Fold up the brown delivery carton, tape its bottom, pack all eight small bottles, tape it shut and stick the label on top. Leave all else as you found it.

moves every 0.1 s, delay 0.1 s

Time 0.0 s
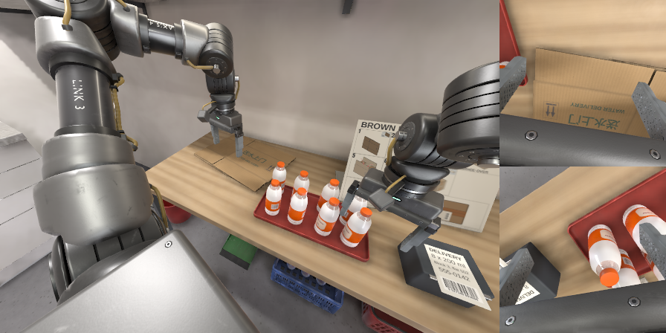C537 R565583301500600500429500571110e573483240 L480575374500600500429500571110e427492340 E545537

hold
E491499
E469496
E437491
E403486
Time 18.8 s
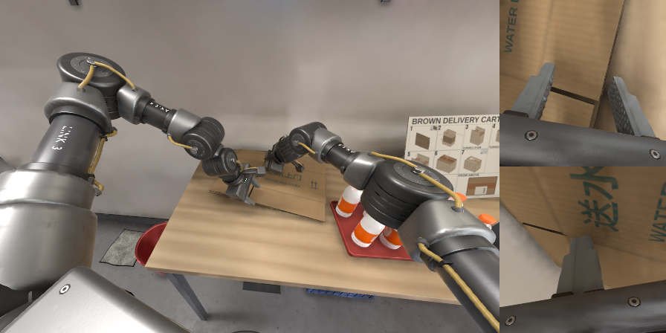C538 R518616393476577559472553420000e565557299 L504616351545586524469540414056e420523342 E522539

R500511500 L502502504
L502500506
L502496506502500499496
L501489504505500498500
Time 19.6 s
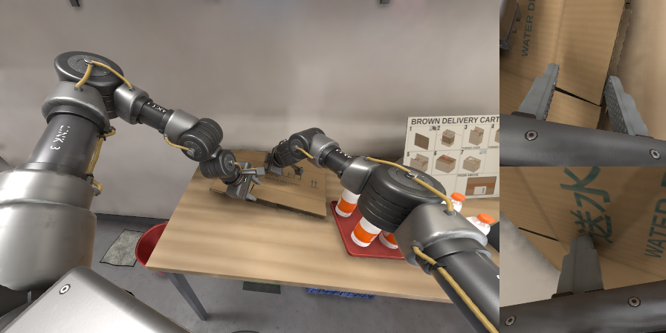C538 R519617395477576561471554421000e565558299 L505609353550579537471555421043e419521342 E522539

L508490528507502493488e486510499
L510503528501508488500e469526499
L508514525497512484492e465531499
R498506498 L505520522496513483500e477522499
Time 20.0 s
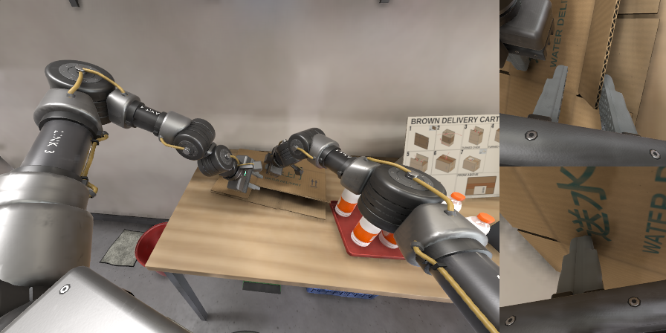C538 R519617394477576561471554421000e566558299 L508609362563570534473560425025e410528342 E522539

L503516515497510486488e491510500
L501510508499506492500e499506501
L500504503500502496485e498501500
L499503499e500501500
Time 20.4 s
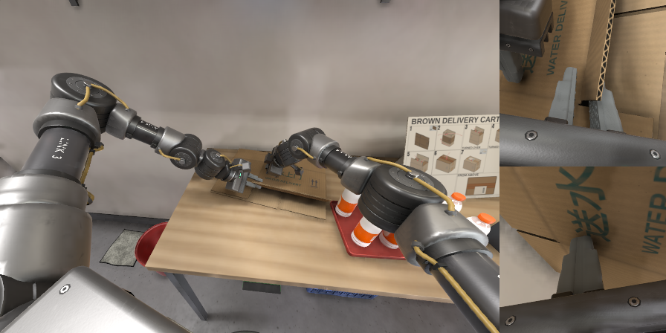C538 R519617394477576561471554421000e566558299 L509614364574563524473561426003e408531342 E522539

L499502501
hold
hold
hold
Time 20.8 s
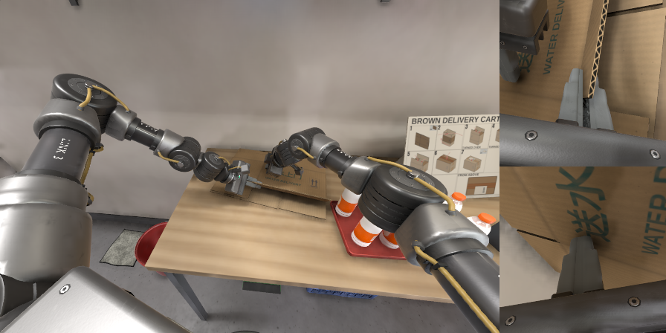C538 R518617394477576561471554421000e566558299 L508614363575562525474562426003e408531342 E522539

R505487492 L500499501500499501500
R511470483 L500499501500498501500
R519461473
R522465465e549480492 L501501502499498501500
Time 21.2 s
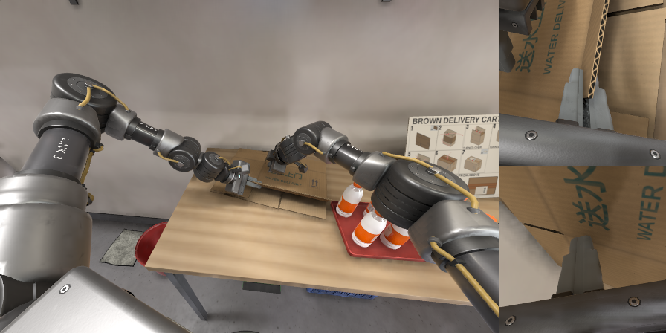C538 R522608388476577560471553420000e576553298 L509614363574561526475562426003e408531341 E522539

R523471460e550483488 L504501506499495501500
R521476457e546486486 L507501511499491501500
R519480455501497499500 L509501514499489501500e523494505
R514483453504494497500 L510501515499489501500e524491505
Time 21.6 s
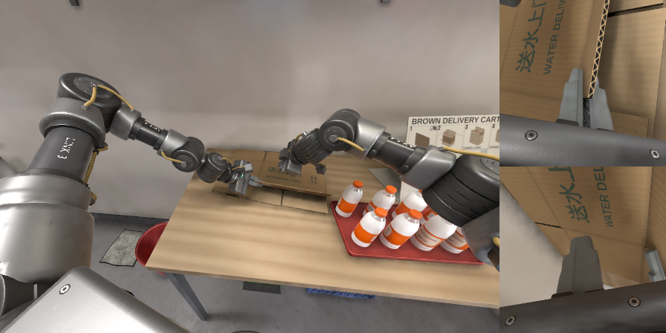C538 R530598371476576560472554421000e595548292 L511614367571561533483562423003e413530343 E522539

R505491451508490494500 L510501515500490501500e524492505
R496502453511487492500 L508501514500490501500e522494504
R490519468510488493500 L506499512e517495502
R490534486506492496500 L506500511
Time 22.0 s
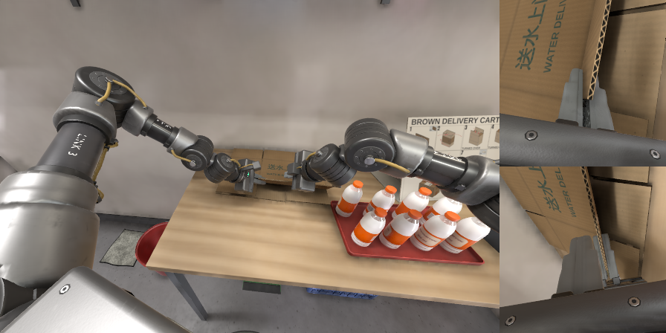C538 R529600354473569567491567427000e606550288 L514614371567563541490561422003e420527345 E522539

R491543502
R492542508501499500500
R495535510
R499527509
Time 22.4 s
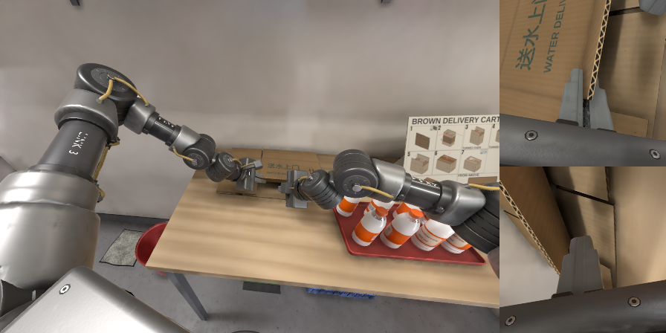C538 R526613356473569567493568427000e605563288 L514614371566563541491561422003e421527344 E522539

R501522508
R501518506 L505500506
R502511505 L504495506
R502507503 L504489506
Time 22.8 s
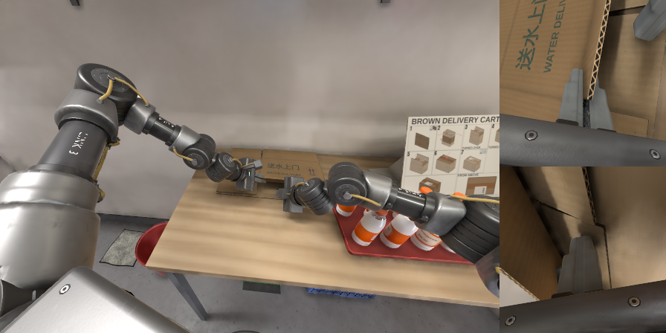C538 R526619358472568568492569428000e604568288 L514613371566563541490561422003e421526344 E522539

L502481506
L500476506
L497471506
L493469505
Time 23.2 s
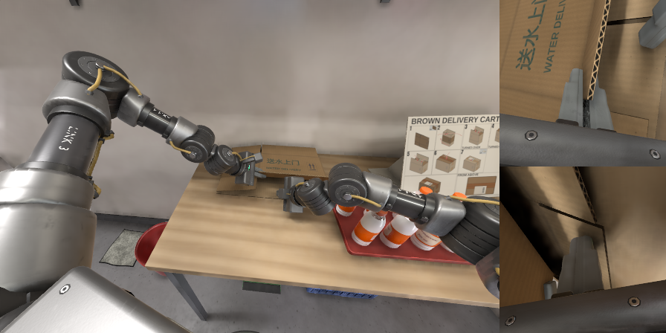C538 R526619358472568568492569428000e604568287 L512605371565563542491561422003e418520341 E522539

L488465505
L482463505
L477464505500499499500
L472466505
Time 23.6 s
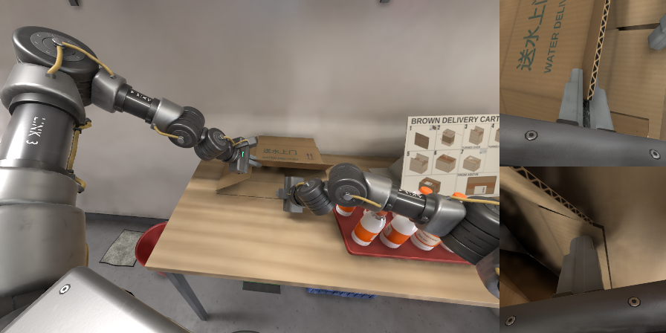C538 R526619358472568568492569428000e604568287 L506591372566563542491562422003e409511334 E522539

L468469505
L465472505
L462477505
L459482505e456508476
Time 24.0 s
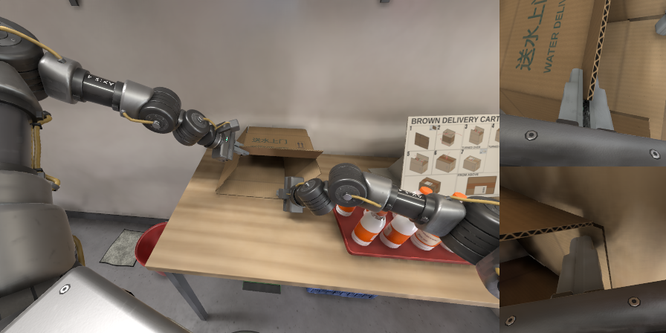C538 R526619358472568568492569428000e604568287 L491579374566562542491562422003e395507325 E522539

L457487506e457514477
L456492506e458516476
L456497506e461518476
L457501506e465522478
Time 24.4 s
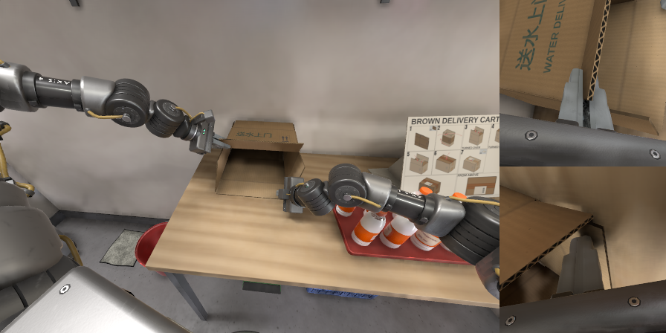C538 R526620358472568568492569428000e604568287 L476576375566562543492562422003e379514316 E522539

L459506505e469523480
L463509505
L476508504
hold
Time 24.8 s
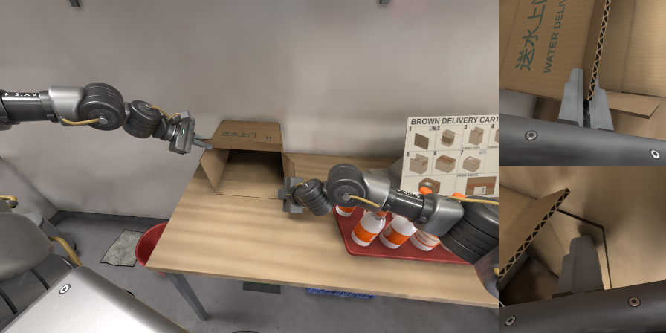C538 R526620358473568568493569428000e604568287 L463578377566562543492563423003e369522310 E522539

L498503502
hold
hold
L489507502
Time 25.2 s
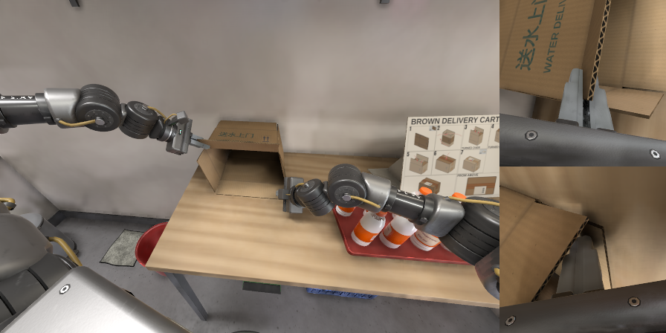C538 R526620358472568568492569428000e604568287 L463578377566562543492563422003e368522309 E522539

R501504500 L480511503
R502495496 L474515504
R505484490 L475516504
R508472483e509475498 L477518504
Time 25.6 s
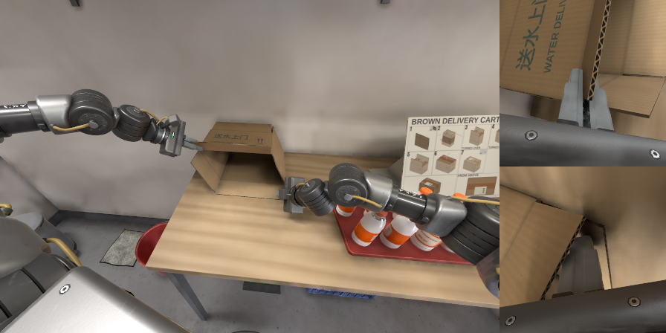C538 R527617356472568568492569428000e605566287 L454581377567561542492563422003e363530305 E522539

R510465479e512468497 L479519503
R510463476 L487514503
R512465477499499500524 L496505501
R517473486498498503500 L509483498499500501500
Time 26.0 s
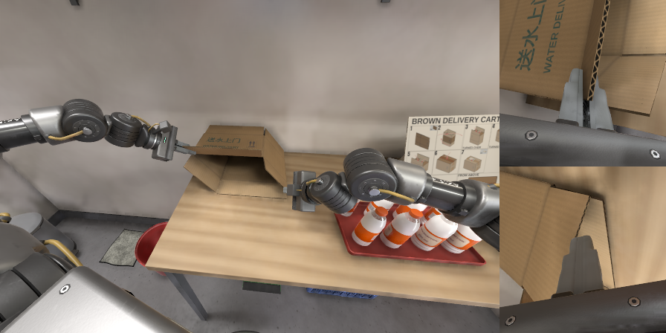C538 R531603347472568568493569428000e611554285 L449585378566561543492562422003e360536303 E522539

R525480496497496507540 L519462494499501500500
R534478503495492514538 L526448491499503500500
R542471504493489519540 L527446488498502500500
R543462503492487522533 L528450483495502501500
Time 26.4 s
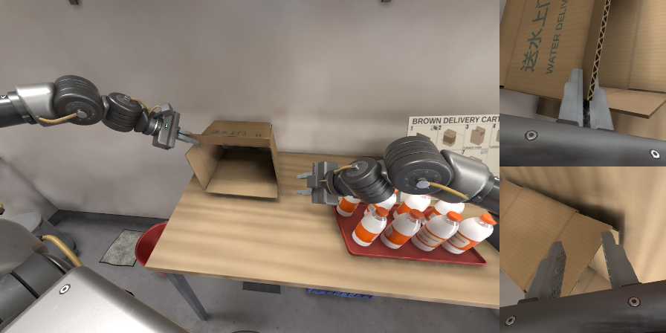C538 R545592346451566558488560421059e625555272 L458565374567563541490561421003e364522303 E522539

R539457502491486523540 L529455478492502501500
R530452502490485523528 L530461474489502501500
R522449501488485524529 L532463472487503501500
R512445500488484524500 L531465471484503501500
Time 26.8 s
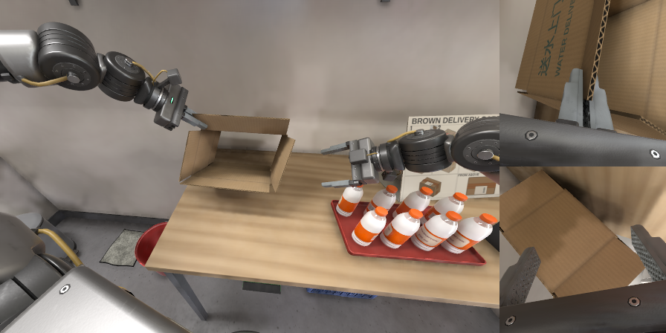C538 R557572347423552536488544411110e633553264 L471549364566570528486548413003e374504302 E522539

R504444498487483523500 L529468473480502502500
R494441499487482522500 L521476478476501503500
R487441499486483520500 L514483486472501504500
R484451500488486516500 L508492498471501504500
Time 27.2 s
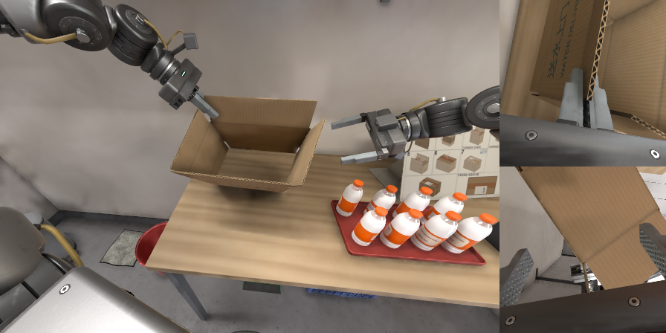C538 R555552347406533512498528404110e624542273 L478541356563578505483520403003e386492305 E522539

R484463500492489512500 L506500510473500503500
R491481500496494506500 L506509524479500502500
R497493500 L505515535486500502500
L505517540493500501500
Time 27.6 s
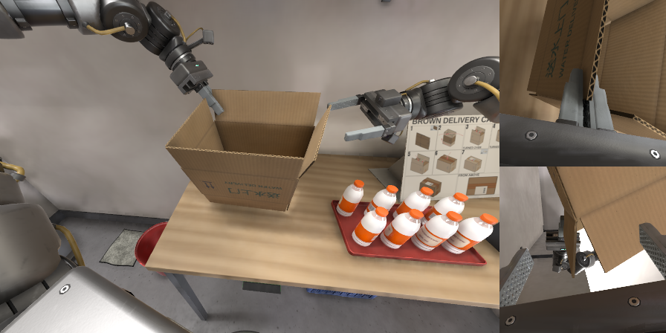C538 R552542347403523500505521402110e616535278 L481543364559578480482488402003e401492316 E522539

L504515539
L503513535
L501511531500499500513
L496506528501499500500
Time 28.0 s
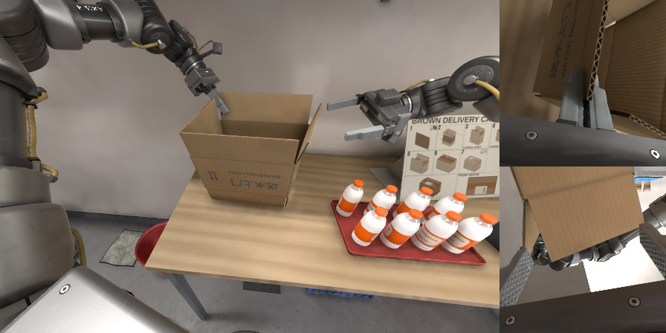C538 R552542347403523500505521402110e616535278 L482549378559578478483486403003e412496325 E522539

L491498527503500500518
L484487523507500499500
L478478518510500498503
L472469510513500498500
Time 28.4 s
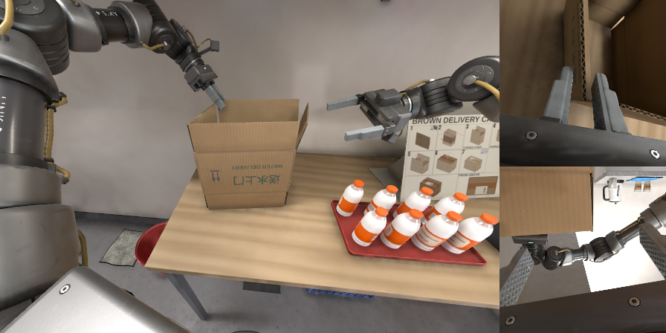C538 R552542347403523500505521402110e616535278 L476545388560579484483493402024e414496326 E522539

L470466504514500498500
L480476499510500499500
L491491499
L499500500501500500500
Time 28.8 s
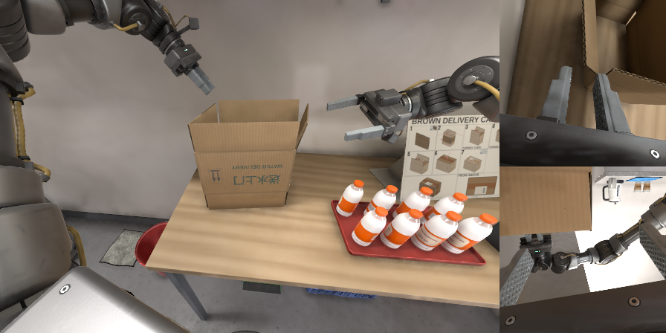C538 R552542347403523500505521402110e616535279 L468535389561579495483507402024e409491320 E522539

L501501501
L501500500
R505500494500501500500 L497501492
R515500486500504500500 L492505480
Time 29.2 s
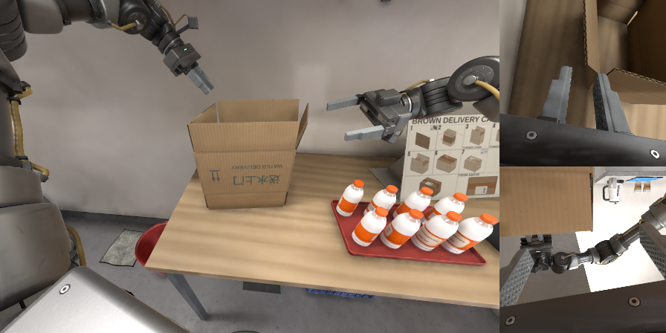C538 R552542346403523501504521402110e617536278 L468536388562579495483507402024e408491319 E522539

R529500474499507500500 L486510464e464499477
R542500463500510500500e552532453 L480514448
R550500456500512500500e553533442 L475517437
R554499453500513500500e548530437 L472519432
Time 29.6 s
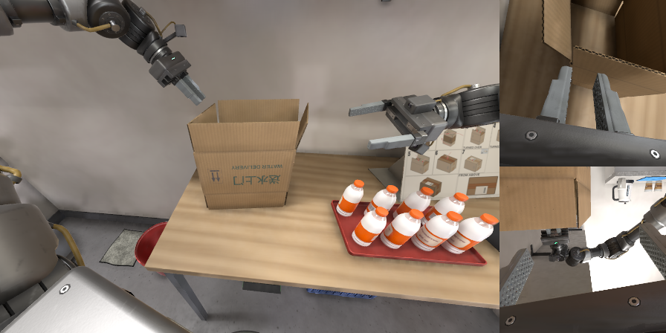C538 R567542333404523513492520402110e635547261 L460542370562579495483508402024e389492307 E522539

R553499453500513500500 L473519433
R552500455500512499500 L473520435
R553501455500512500500 L473520435
R553500455500512500500 L473520434e453542461
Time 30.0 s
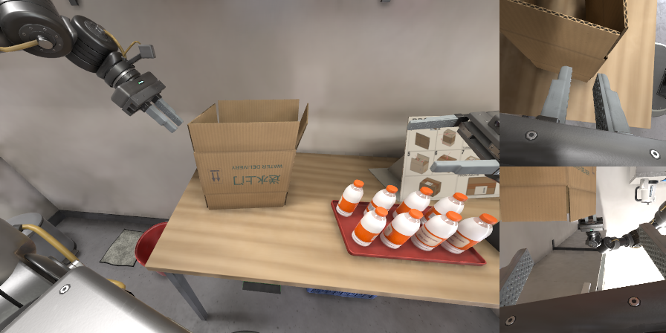C538 R588542315408524531474520406110e649556235 L449549344562578496483508402024e368501289 E522539

R554500453500513500500 L476518440e459549470
R552500454500512500500 L481514454
R554501455500512501500 L487510471
R554501456500512501500 L495505487
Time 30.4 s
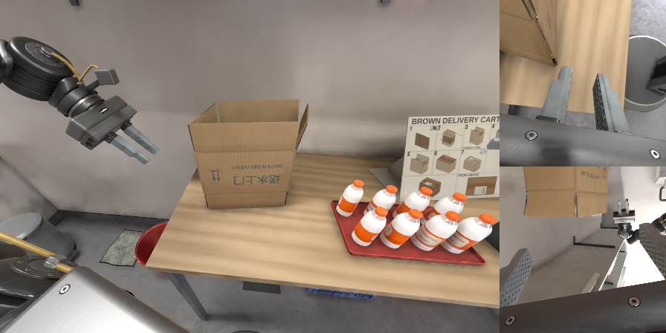C538 R609542297415523547457520412110e655558207 L442555325562578496483508402024e355519280 E522539

R550500459500512501500 L499501496
R539500467500509500500
R524500479500505500500
R510500492500502500500
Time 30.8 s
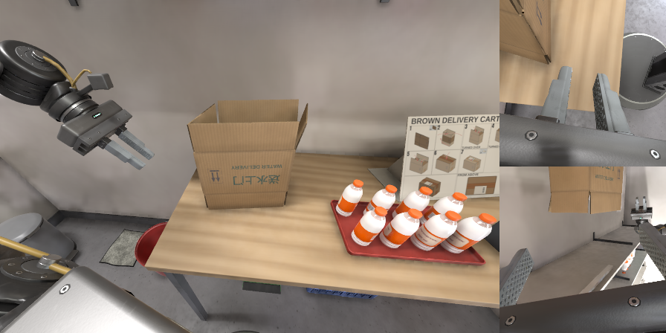C538 R626542282422523558446520418110e653554187 L441556324561579495483507402024e355519279 E522539

hold
hold
hold
hold
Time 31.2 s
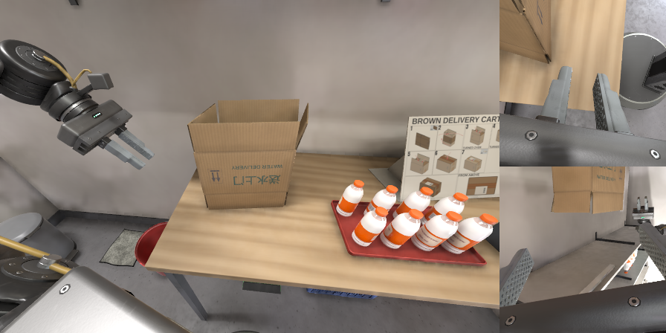C538 R626542282422523558446520419110e653554186 L441556324561579495483507402024e355519279 E522539

hold
B500500503
B500500512
B500500524
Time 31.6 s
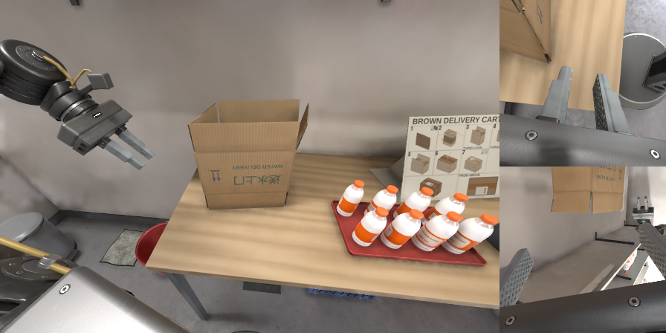C538 R626542282422523558446520419110e653554186 L441556324561579495483507402024e354519279 E522539

L499500500 B500500537
R498500501 L498501500 B500500548
B500500558
R499500501 L499500499 B500500566
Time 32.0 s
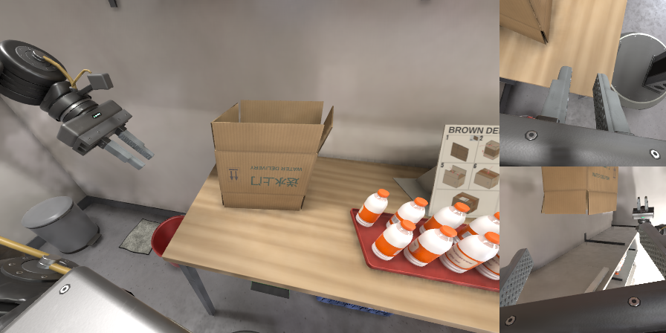C538 R626543283422523558446520419110e653554186 L441556324561579495483507402024e354519279 E522539

R499499501 B500500572
B500500576
L499500500 B500500576
B500500576
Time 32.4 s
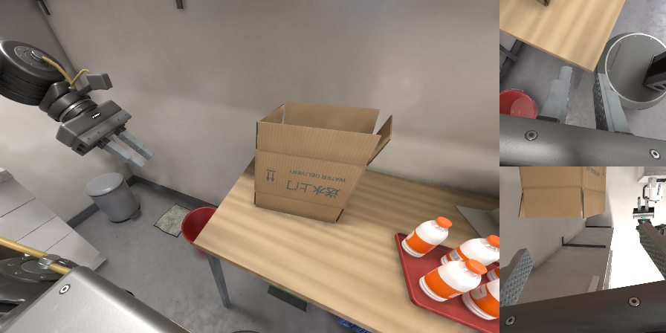C538 R626542283422523558446520418110e653554187 L441556323561579495483507402024e354519279 E522539

B500500574
B500500569
B500500562
B500500553
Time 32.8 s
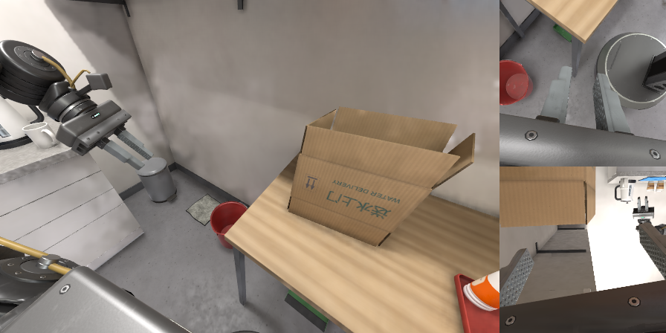C538 R626542283422523558446520418110e653554187 L441556323562579495483507402024e354519279 E522539

R501500499 L501500500 B500500541
B500500530
B500500517
R501500498 L501499500
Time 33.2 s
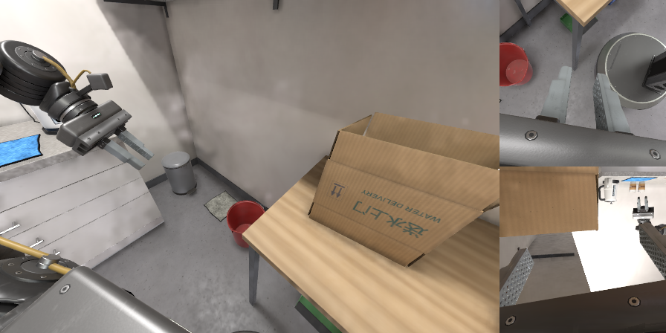C538 R626542283422523558446520418110e653554187 L441556323562579495483507402024e355519279 E522539

hold
R501500499 L501500500
hold
hold
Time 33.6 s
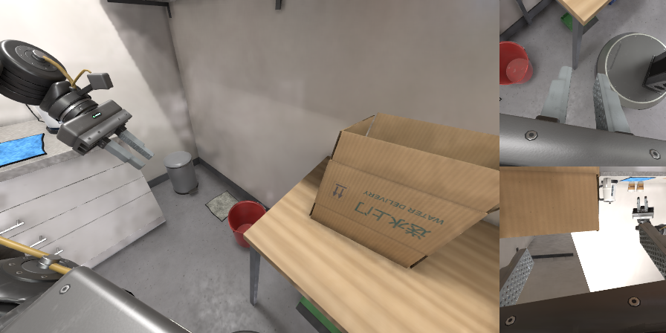C538 R626542282422523558446520419110e653554186 L441556324561579495483507402024e354519279 E522539

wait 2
E499500
E486498
E460493
E426488
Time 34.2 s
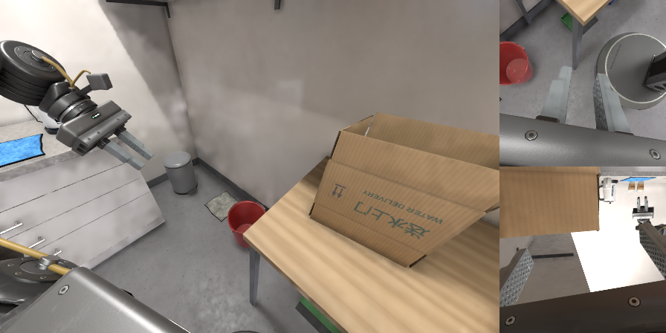C538 R624542286420523556448520417110e654554190 L438556322562579497485507401024e353519275 E521538

E396483
E378481
E378481
E394483
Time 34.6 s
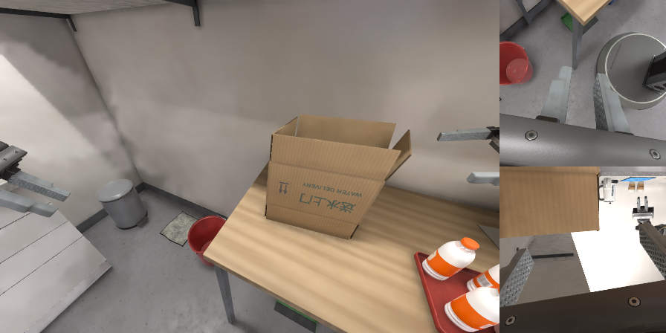C534 R587544333404523517488520403110e654556258 L403558287557579523528507404024e345521209 E496534

E424488
hold
hold
hold
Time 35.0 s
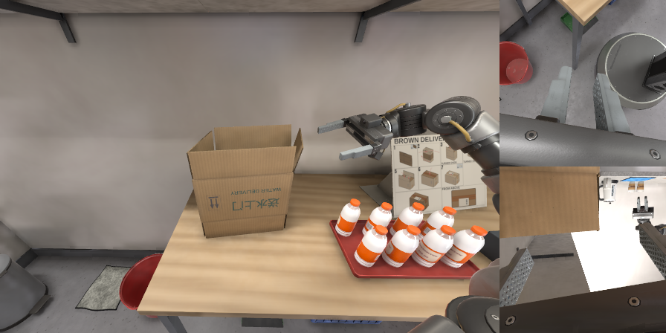C531 R548546355404523486519520404110e635557305 L388559254547579540557507418024e358522161 E478532

hold
hold
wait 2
R498501508 L498496499499495495508
R496502516 L496492499498490490516
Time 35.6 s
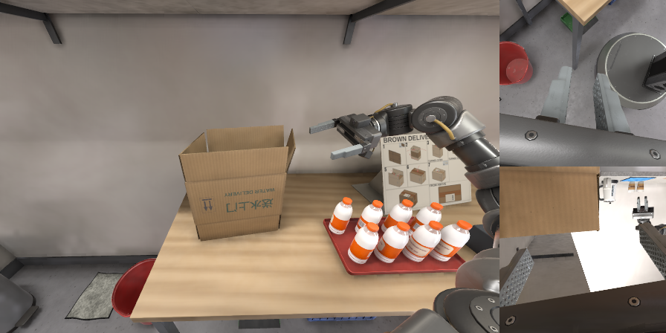C531 R547546355404523485520520404110e633558308 L388559253547579540558507419024e358523159 E477531

R494503524 L493489500497484483500
R494504528 L492488502496481478511
R494505534e476487527 L492487505494480474500
R494506538e474479526 L494488508492481473508
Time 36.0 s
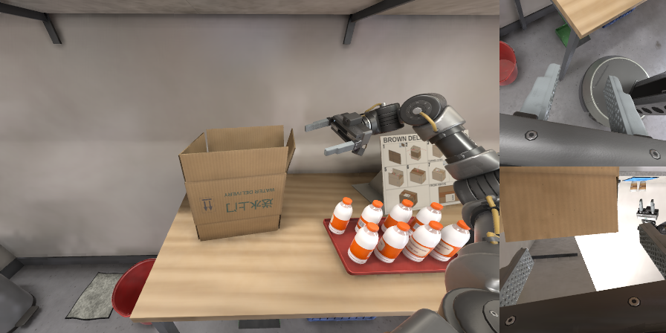C531 R545547365404522485520520404110e625556318 L385554253555568549574487434049e354537158 E477531

R491505538e473474523 L495491513490483473500
R487504537e472473522 L497493516489484473508
R484502530e476478517 L499494520488485472500
R482501523e479486514 L500495522487487472508
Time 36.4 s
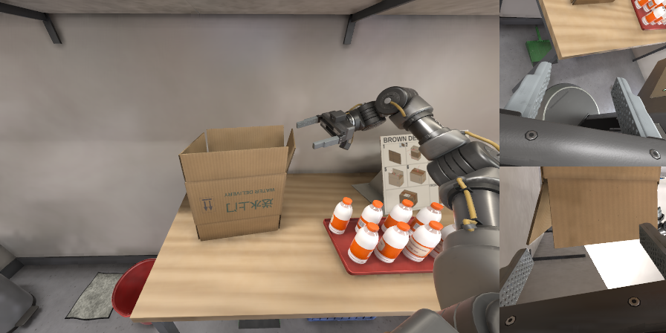C531 R541549380404523484520520404110e614546327 L383551258566552555575450457065e352545160 E477531

R481499514e486495510 L502497526485489471500
R482498508 L504498530483490471508
R489499503 L508499534482491472500
R496500501 L510499536481493473508
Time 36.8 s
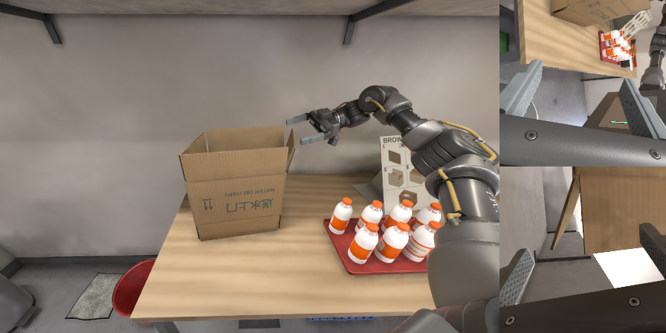C531 R534549385404523485520520404110e610545330 L385550269575536555553417482081e348551169 E477531

L514500538480495474500
L516501541478496474508
R500500500 L520501544477497475500
L522501545476498476508
